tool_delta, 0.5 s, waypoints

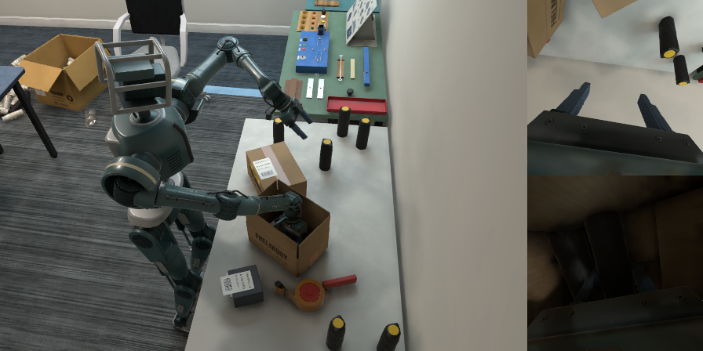R 64 1456 969, 3 96 -27, -70 21 68, 51. L 127 1125 1288, 64 74 -20, 30 0 95, 85. Base. Camera 1496, -3 73 68, 100 4 0

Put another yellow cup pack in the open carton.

R501495489500500500509 L500500500
